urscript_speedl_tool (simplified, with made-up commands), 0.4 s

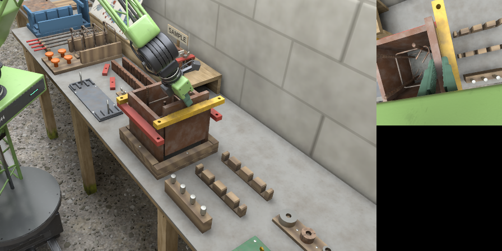R 32 701 1035, 39 88 28, 59 0 -81, 14. Base. Camera 950, 3 61 79, 100 -5 0

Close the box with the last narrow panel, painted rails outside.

speedl(in_tool([-0.038, -0.002, 0.072, -0.02, -0.01, -0.01]), a=5)
rq_move(255)
set_base([0.000, 0.000, 0.000])
